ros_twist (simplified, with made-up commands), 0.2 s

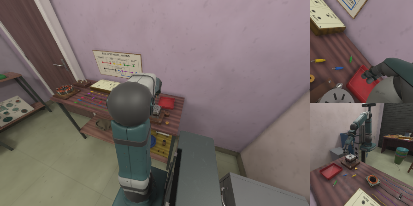R 156 -498 168, 0 0 -100, 16 -99 0, 96, tips 15 -12 123, 21 106 124, 4 106 125. Base. Head -72 39. Camera -34 91 650, 24 -74 -63, -95 -31 0

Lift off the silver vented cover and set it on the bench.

twist: {linear: {x: 0.000, y: 0.000, z: -0.055}, angular: {x: 0.00, y: 0.00, z: 0.00}}
gripper: {position: 0.096}
thumb: {thumb_x: 0.000, thumb_y: 0.000, thumb_z: 0.000}
index: {index_x: 0.000, index_y: 0.000, index_z: 0.000}
middle: {middle_x: 0.000, middle_y: 0.000, middle_z: 0.000}
cmd_vel: {linear: {x: 0.000, y: 0.000}, angular: {z: 0.00}}
head: {pan: 0.00, tilt: 0.00}
